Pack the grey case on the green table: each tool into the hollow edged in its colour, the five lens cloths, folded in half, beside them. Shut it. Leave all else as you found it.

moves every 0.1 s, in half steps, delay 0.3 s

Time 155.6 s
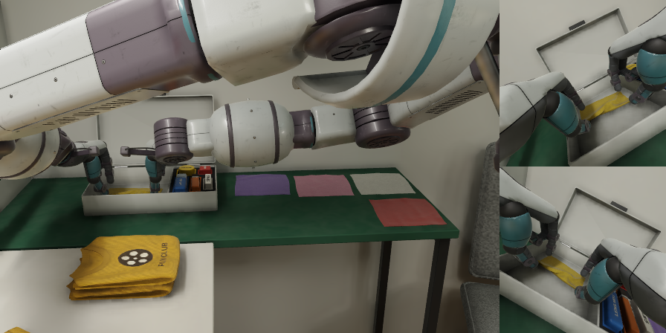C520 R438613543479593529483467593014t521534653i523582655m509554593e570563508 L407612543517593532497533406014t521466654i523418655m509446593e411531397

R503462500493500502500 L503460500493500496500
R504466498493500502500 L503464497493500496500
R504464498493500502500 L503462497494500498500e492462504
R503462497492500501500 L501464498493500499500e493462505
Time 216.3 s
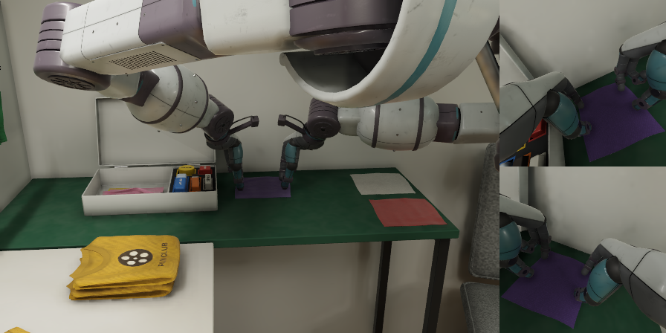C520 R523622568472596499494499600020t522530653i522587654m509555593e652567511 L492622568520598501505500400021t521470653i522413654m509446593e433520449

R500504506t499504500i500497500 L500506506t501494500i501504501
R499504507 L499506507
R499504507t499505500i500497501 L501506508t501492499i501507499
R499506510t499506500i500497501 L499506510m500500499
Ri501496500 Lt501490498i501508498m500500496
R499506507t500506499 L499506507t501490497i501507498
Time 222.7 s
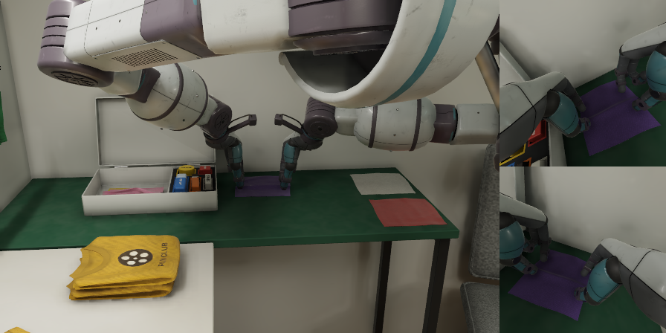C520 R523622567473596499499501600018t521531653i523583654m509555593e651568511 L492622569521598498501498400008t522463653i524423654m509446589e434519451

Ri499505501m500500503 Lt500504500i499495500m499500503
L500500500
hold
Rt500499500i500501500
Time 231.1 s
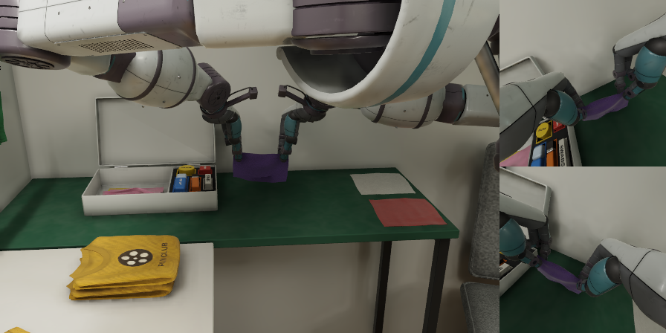C520 R522601560474597502489495599000t522548653i525568656m509555585e654561515 L491600557520598506504505400000t522440651i523420654m509444579e422510437

R485486496506498500500 L487484497504502501500e492486488
R475474492507498498500 L477474494506502500500e487484478
R468466494508498496500 L471466491507504501500
R458460491510496498500 L459462489510504501500
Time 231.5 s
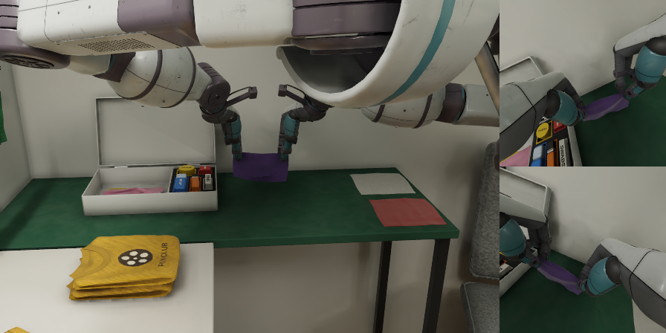C520 R521600560474597503489494599000t522548653i525568656m509555585e653561515 L491599557520598507504506400000t522440651i523420654m509444579e421508436

R448456490511496496500 L451458490512504502500
R438458490513496497500e437494523 L438458490510504501500
R430466490511496496500 L432466490510504501500
R426480492510498498500 L426480492507504501500e481476460
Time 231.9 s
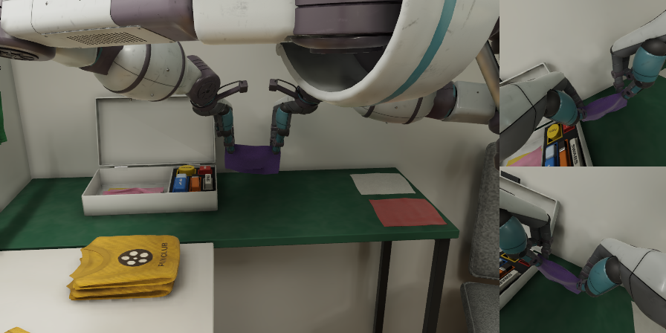C520 R513591558476597509486487598000t522548653i525568656m509555585e645560518 L482591556520597513501513401000t522440651i523420654m509444579e417505428

R421486494507498498500 L423488495507502501500e484476466
R422496497507498498500 L420492498507500501500e488476471
R422502497506500500500 L422504497504500501500
R420500498507500501500 L420500498504500501500
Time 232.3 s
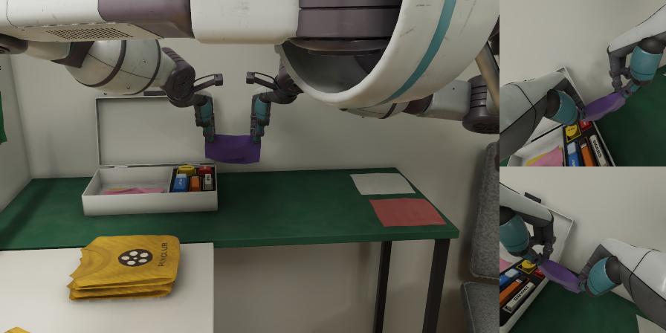C520 R500586557477596515484481597000t522548653i525568656m509555585e629560521 L470586554519597518498519402000t522440651i523420654m509444579e412500420

R420500498506500500500t500507498i501490497m500500499e422500500 L420500498504500501500
R422502497506500500500t500508498i501489497m500500498e423496498 L422502497506500502500
R422500497506500500500t500507498m500500497e424494497 L422500497506500502500e492502478
R422502497506498500500t500509498e426494492 L420500498504500501500e490520471
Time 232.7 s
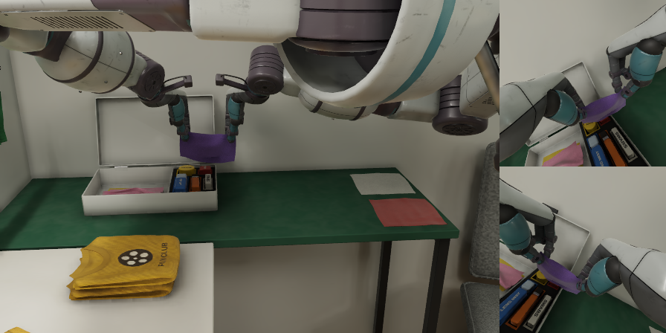C520 R484586557478596519484477596000t522548653i525568656m509555585e613561521 L453585554519596522498522403000t522440651i523420654m509444579e411496415

R422502497506500500500i502489496m500500498e425496489 L420504496504500501500e490536471
R420500498507500501500t501511497i502488496m500501498e424492488 L420502498506500502500e492544469
R422502497507500501500t501512497i502487496m500501498e425490487 L419504497506500502500e493552468
R423510498506500500500m500501498 L422510500507500501500e497558476
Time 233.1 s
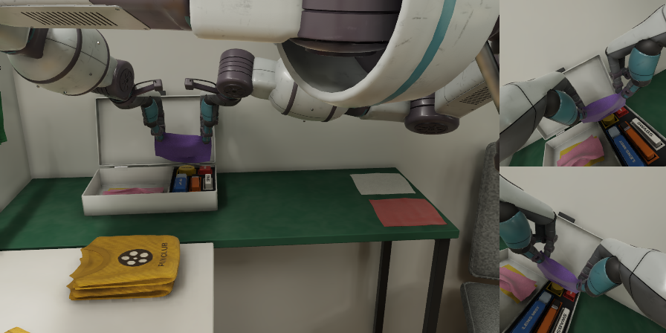C520 R467587556479595522483475595000t521547654i525566656m509555582e596559520 L437586553518595525497526403000t522440651i523420654m509444579e409499410

R425514502506500500500 L423516501e500560482
R432526506507500501500t501512496m500500499 L431526507506500502500e506562492
R441536508507500501500 L440536509506500502500e510562501
R454540511 L453540510507500501500e512556507
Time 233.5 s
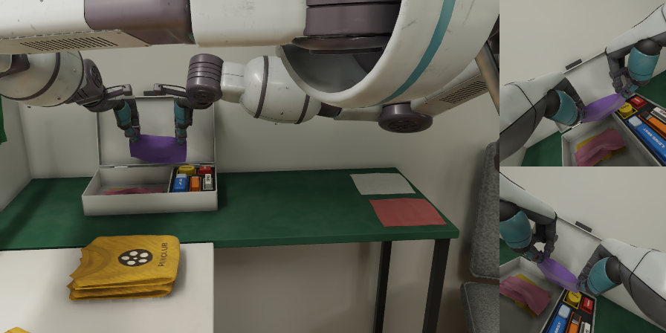C520 R451587556479594525483471594000t521547654i525566656m509556580e581557517 L421587553517594529497530405000t522440651i523420654m509444579e408510405

R467540511504500501500 L464540509
R479532509 L475530508
R486522504 L485520506502500501500
R495512503t501512497i502489497 L493512502
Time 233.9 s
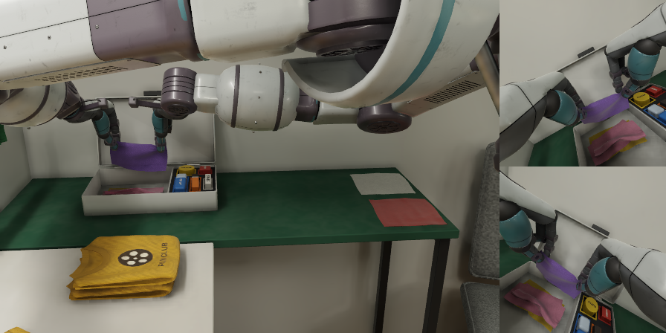C520 R439595558480593529483467593000t521547654i525566655m509556579e571557512 L408595555517593532496533406000t522440651i523420654m509444579e410522406

Rt500509498i501492498m500500501
R500500500t500508498m500499503
Rm500499504 L500500500
Rm500499504
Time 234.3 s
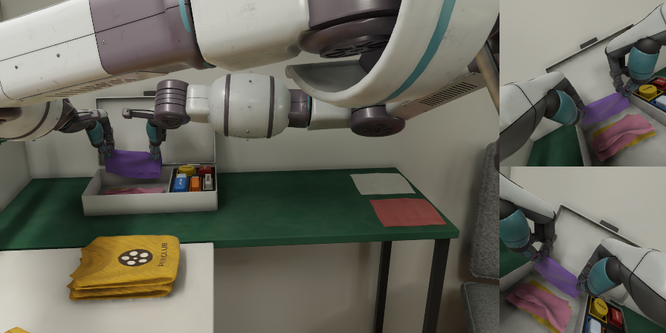C520 R437598559479593530483466593000t521546654i525566655m509556579e569558511 L406598556517593533496534406000t522440651i523420654m509444579e412525407

hold
hold
Rm500500501
hold
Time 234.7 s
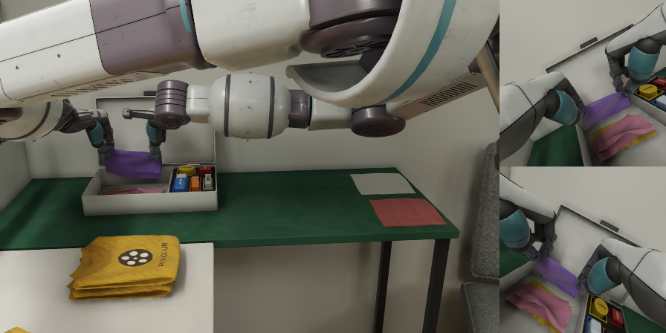C520 R437598559479593530483466593000t521547654i525567656m509555584e569558511 L406598556517593533496534406000t522440651i523420654m509444579e412525407

hold
R500504500 L500504500
R500510500 L500508500
R500516500 L500516500
R500520500 L500520500
R501522496 L500522497
R502522491 L499520492
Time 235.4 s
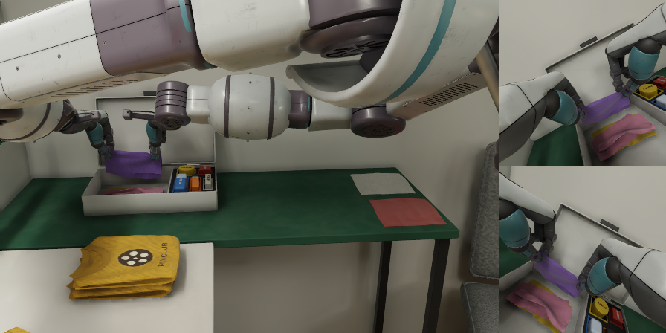C520 R437600559479593530483466593000t521547654i525567656m509555585e569559510 L406599556517593533496534406000t522440651i523420654m509444579e412526407

R500520487 L500520487
R501518483 L501520483
R500518482 L501518483
R501516483e504506498 L500516482
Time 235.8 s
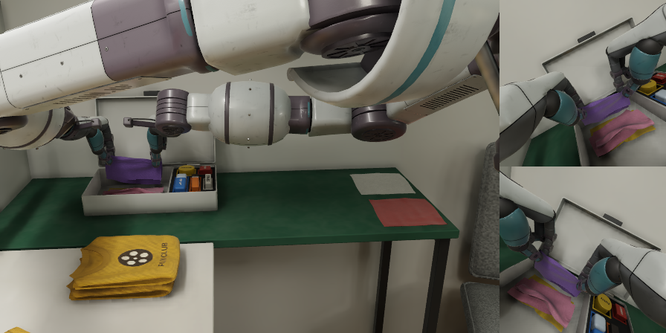C520 R437604558479593530483466593000t521547654i525567656m509555585e569561509 L406603555517593533496534406000t522440651i523420654m509444579e412529406

R501516483 L501516480
R503516481 L503516481
R501516480 L503514484
R501516480 L501516483e497504487
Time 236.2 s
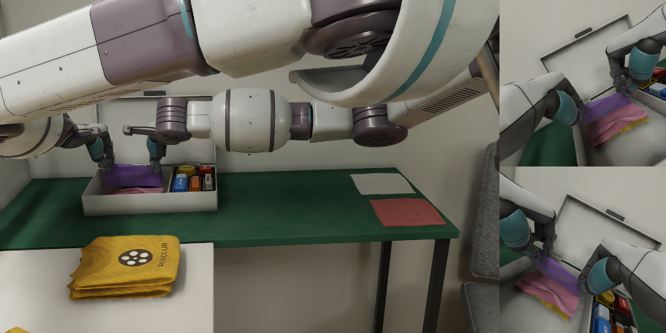C520 R437608554479593530483466593000t521547654i525567656m509555585e570563508 L406607550516593533496534406000t522440651i523420654m509444579e412531403

R500518482 L501518480e499504486
R500518482 L501518480e497506485
R501516483 L500516482e500508484
R503518481 L501518483e499508486
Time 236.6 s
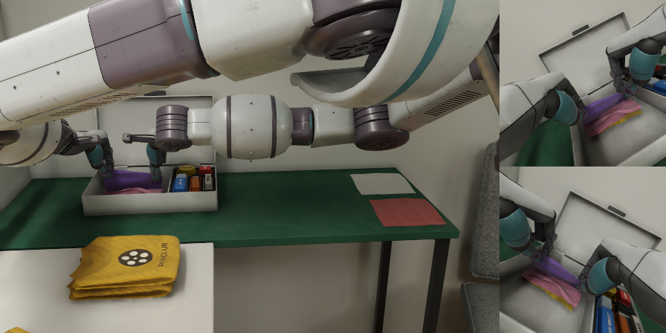C520 R437611550479593530483466593000t521547654i525567656m509555585e570565506 L406611547516593533496534406000t522440651i523420654m509444579e412532400

R501512483 L500512484e499506486
R501516483 L501516483e499508486
R500514487 L502514486e500506487
R499508492 L501506490e501504493
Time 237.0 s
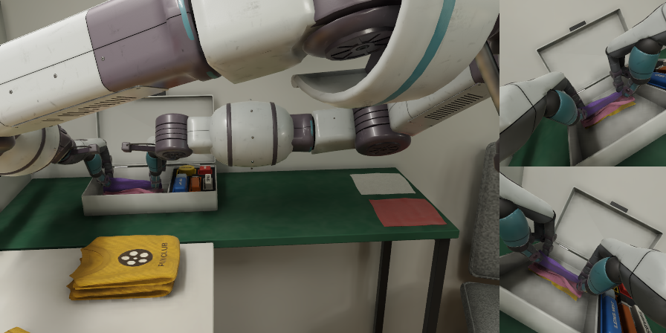C520 R438614546479593530483466593000t521547654i525567656m509555585e570567504 L406614543516593533496534406000t522440651i523420654m509444579e411533397

R501504496 Le501502496
hold
hold
hold
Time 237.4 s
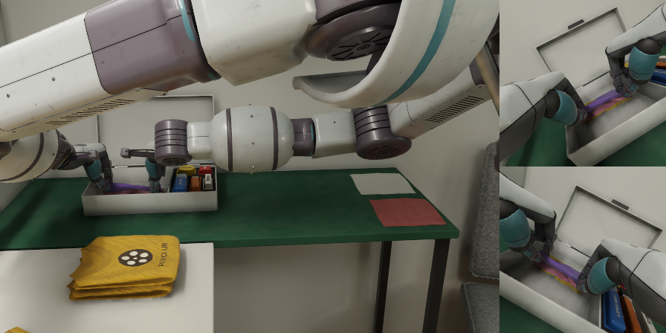C520 R438616544479593530483466593000t521547654i525567656m509555585e570568503 L406615541516593533496534406000t522440651i523420654m509444579e411534395

L500500500
hold
Rt501506498i501493498m500500501 Lt500499500m500501501
Rt501500498i500500499m500500504 Lt500508501i500503500m500501506
Rt500494499i499508500m500500507 Lt499518502i500503501m500503510
Rt500492499i498516501m500500507 Lt500520502m500501509
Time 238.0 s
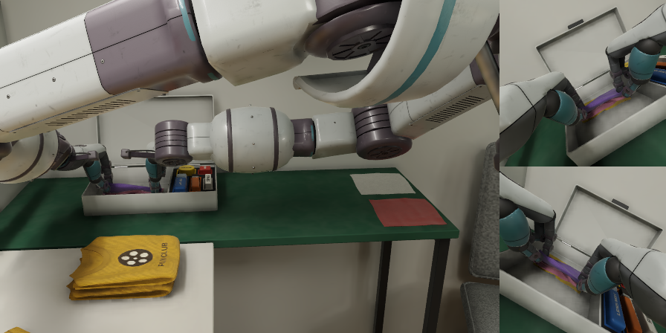C520 R438616544479593530483466593000t521547654i525567656m509554585e570568503 L407616541516593533496534406000t522440651i523420654m509444579e411534395

Rt500492500i499511500
Lm500500503
Ri500499499 Lm500500503
Lt500501500
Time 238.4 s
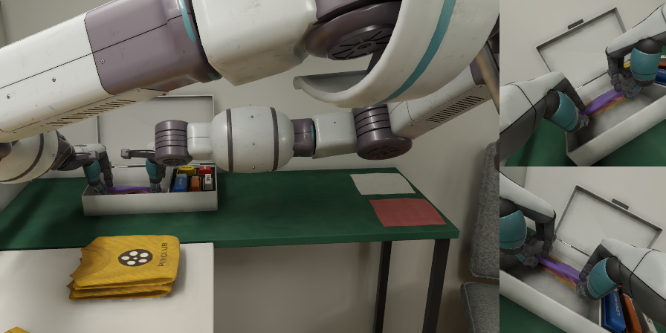C520 R438616544479593530483466593006t521540653i523579656m509554592e570568503 L407616541516593533496534406005t522459653i523422655m509446589e411534395

Lm500499502
hold
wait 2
R500498497 L500498497
R501494490 L501494490
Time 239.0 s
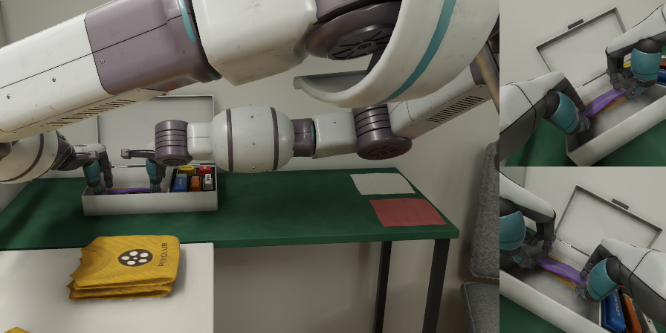C520 R438616544479593530483466593008t521538653i523578655m509554593e570568503 L407616541516593533496534406007t522461653i523423655m509445592e411534395

R502492486 L500492484
R501490483 L501490483
R501488483 L503490484
R500486487 L500486487
R499484492 L501484490
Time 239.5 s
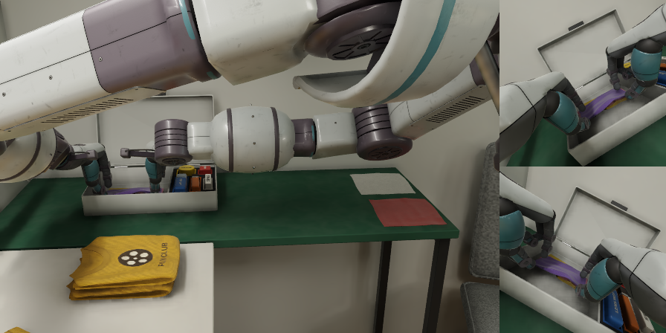C520 R438615541479593530483466593008t521538653i523578655m509554593e570569503 L407614538516593533496534406007t522461653i523423655m509445592e410533392

R501482493 L501482493
R501482493 L500482494e494482492
R500484494e501492508 L500480494e494482492
R500476494e499488510 L503476497498500499500e494476498
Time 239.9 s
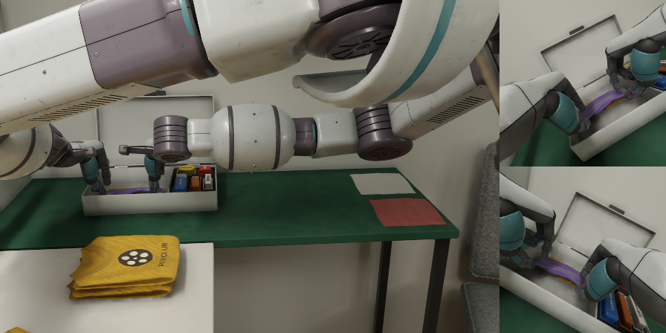C520 R438611539479593530483466593008t521538653i523578655m509554593e571568503 L407611536516593533496534406007t522461653i523423655m509445592e409530390

R503466497494500500500 L502468501494500498500e492464506
R505458497492500501500 L500458506491500498500
R505458497489500501500 L504456508490500497500
R504458495489500501500 L505458507490498497500
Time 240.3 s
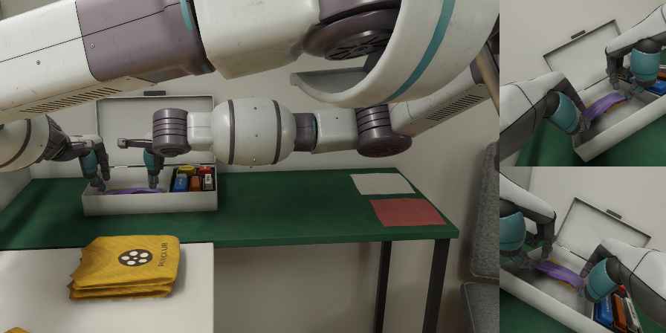C520 R438605538478594528483468593008t521538653i523578655m509554593e571567505 L407605536517594531497532405007t522461653i523423655m509445592e408525389

R504456498489502501500 L502456507490498497500
R501464498 L502466504491500498500
R500484500497500500500 L500482503
R500498500
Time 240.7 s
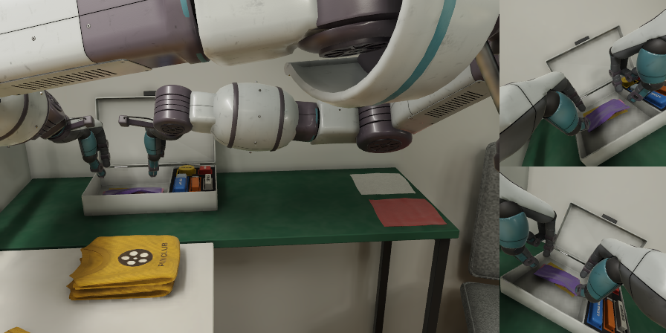C520 R440597537478595521484475596008t521538653i523578655m509554593e571565507 L408596537519595524498525403007t522461653i523423655m509445592e406517392

Re500494506
hold
hold
hold
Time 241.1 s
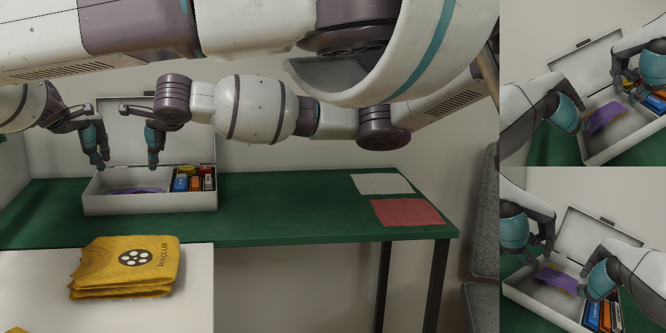C520 R440596537478595521484476596008t521538653i523578655m509554593e571564508 L408595537519595523498524403007t522461653i523423655m509445592e406515392

hold
R512498502497500500500t500498500i500502500 L513498503t500502500i500498500
R527496505t500495500i499505500 L527496505498500499500t499506500i499494500e498480509
R546494507497502500500t500492500i499508500 L546494507496498499500t500509500i499491500e498470512
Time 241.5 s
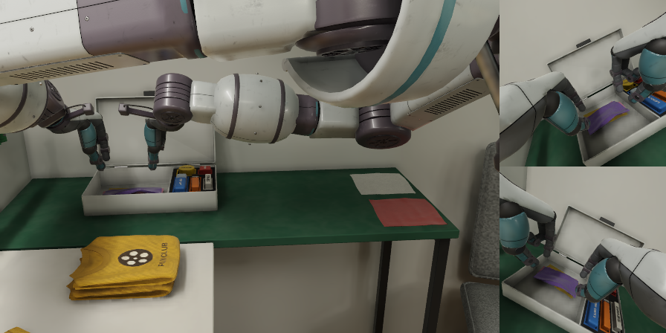C520 R440596537478595521484476596008t521538653i523578655m509554593e571563508 L408595537519595523498524403007t522461653i523423655m509445592e406515392

R560492509496502502500t500490500i499510500 L560490509t500510500i499489500e499466517
R578488513494502500500t500489500i499511500 L578490510496500499500t500511500i498489500e501460524
R589488515493500502500t500489500i499511500 L589488512494500498500t500511500i499489500
R596488516492500501500t500491500i499509500e593510523 L598486514491498498500t500509500i499492500
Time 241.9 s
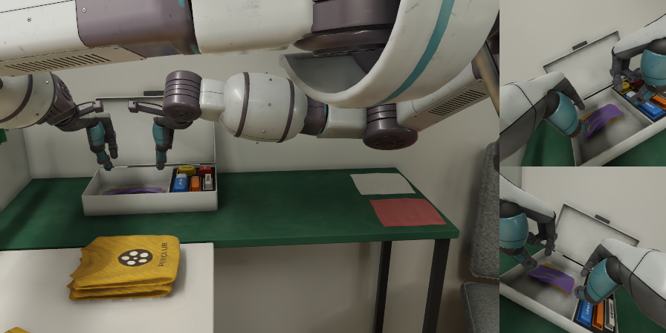C520 R448594538477596519485478596019t521530653i523585655m509554593e579565510 L416594538520596522499522403020t521470653i523414655m509445592e406510395

R601490517492502501500e596506523 L602486515491498498500
R604486517492502501500e597502519 L604486517493500496500
R604486517492502501500e598500514 L602488515493500496500
R604488517492502501500e599498510 L602488515493498496500
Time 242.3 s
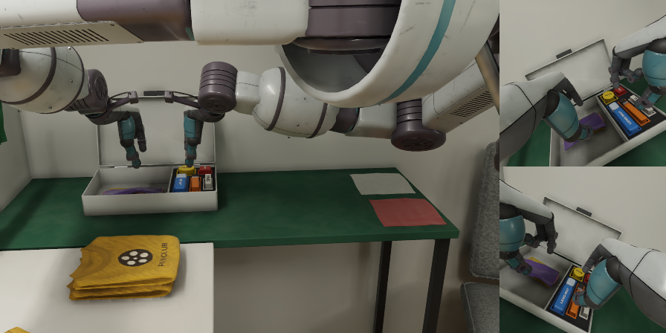C520 R470592542476596514486483598037t521519653i521597655m509554593e598567515 L439591541521596517500517402037t521481653i521403655m509445592e407500402

R602490518493502499500e599496507 L602490518493498496500
R602494518493502499500e600494503 L602494518493498496500
R603500521494502500500e602492500 L604500519494500498500
R601502522494502500500e603488495 L603502521496500499500
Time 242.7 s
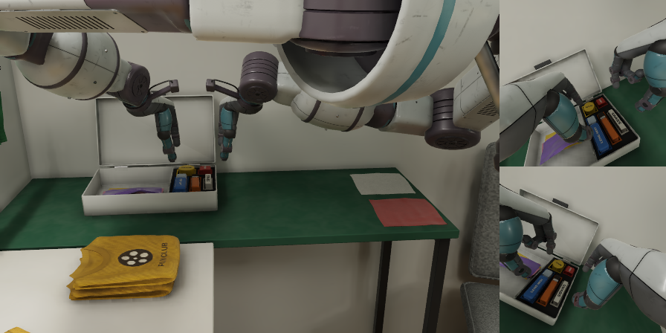C520 R488589545475596510487487598037t521518653i521598655m509554593e619567517 L457589544523597513501513401037t521482653i521402655m509445592e409497411

R601508522494502500500e604486491 L601506522496500499500
R601510522494502500500e605484487 L600508524
R601514522e605480484 L603512524497500497500
R603512524497502500500e603476480 L601516522
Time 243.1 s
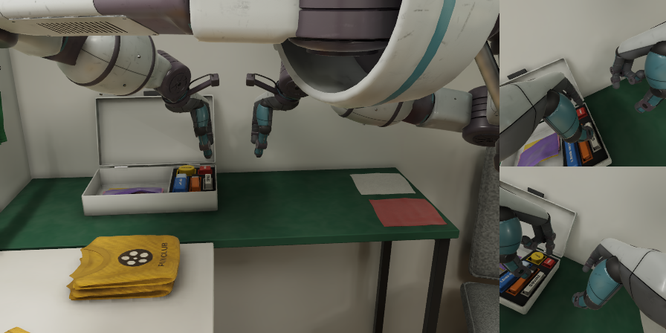C520 R510590549475597507489490599037t521518653i521598655m509554593e640565516 L478589548524597509502509400037t521482653i521402655m509445592e413501422

R602512525497504500500e602470476 L600512524498500499500
R601514522496504502500e600466474 L600514524497498500500
R600514524496502502500 L602512525497498500500
R601516522496502502500 L601516522497500497500
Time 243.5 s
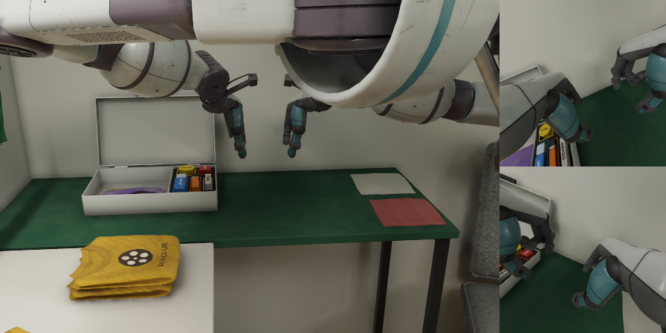C520 R533593554474597505491493599037t521518653i521598655m509554593e662560512 L502592554525597507502507400037t521482653i521402655m509445592e420506435

R602512525497502500500 L600514524e551526561
R601512522497502500500 L599512525498500499500
R601512522497502500500e586440466 L600514524497500500500
R603514524496504502500e582436464 L600514524497500500500
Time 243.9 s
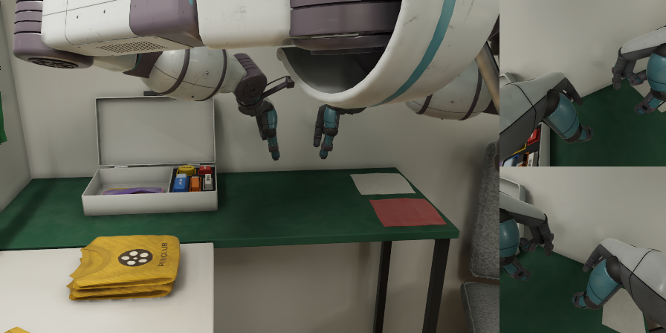C520 R554596559474596503492495600037t521518653i521598655m509554593e682552506 L523595559526596505503505400037t521482653i521402655m509445592e430512448

R602512525496504502500e576432465 L600514524498500499500
R602514525 L600514524498498499500
R601516522497502500500 L598516523498498499500e571522555
R598522523496502502500 L598522523498500499500e576522553
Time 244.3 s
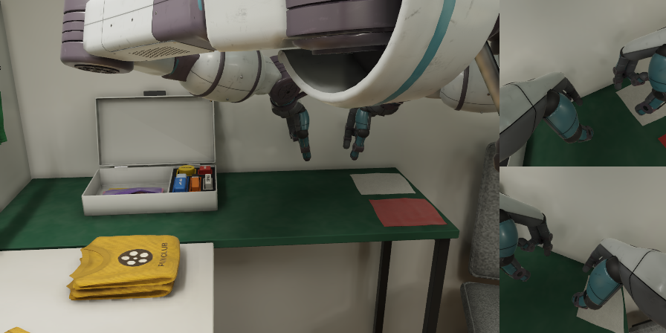C520 R572598563473596501494497600037t521518653i521598655m509554593e699539498 L541598563527596503503502400037t521482653i521402655m509445592e443517461

R596530523496502502500 L596532523497500500500e578528547
R585546520497502500500 L585548520497500500500e576540537
R571558518 L570556517498500499500e568542528
R552564513 L549564510e554542517
